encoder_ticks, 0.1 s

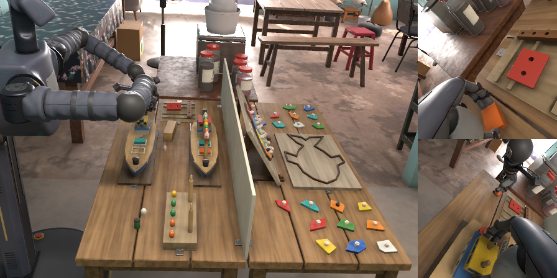R joints 92 10 -99 98 90 -44 2, 423 144 116, -1 -1 -100, 7 100 -1, 59, tips 15 11 125, 24 85 126, 6 84 125, -10 43 56, -22 42 51. L joints 74 82 -97 112 40 -74 103, 455 496 24, 0 0 -100, -51 -86 0, 40, tips 15 -21 124, 23 -76 125, 6 -76 124, -10 -40 64, -21 -39 58. Torso joints 651. Camera 467 -1463 914, 13 87 -48, 99 -11 6
3094,2167,920,3162,3077,1542,2068,59,15,11,125,24,85,126,6,84,125,-10,43,56,-22,42,51,2886,2984,947,3319,2508,1206,3223,40,15,-21,124,23,-76,125,6,-76,124,-10,-40,64,-21,-39,58,651

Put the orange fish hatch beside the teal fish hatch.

3116,2169,927,3166,3100,1534,2066,68,15,5,124,24,88,125,6,88,125,-10,41,60,-21,39,53,2879,2982,942,3316,2500,1213,3231,39,15,-20,125,23,-75,125,6,-75,125,-10,-40,66,-21,-39,59,652
